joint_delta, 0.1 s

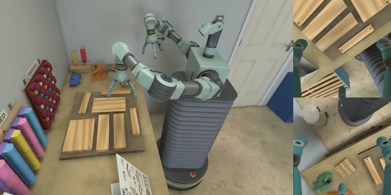R joints 109 57 -77 118 -118 151 148, 340 -285 348, -18 0 -98, 75 64 -14, 142, tips 0 -82 147, 71 41 147, -71 41 147. L joints 112 36 -94 89 -115 123 -78, 520 197 324, -1 0 -100, 0 -100 0, 142, tips 0 82 147, 71 -41 147, -71 -41 147. Torso joints 392. Base. Camera 422 954 900, -4 -78 -63, -100 0 6

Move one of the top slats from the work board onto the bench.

R500500506507504502507500 L502506503510501501504500 B542472541
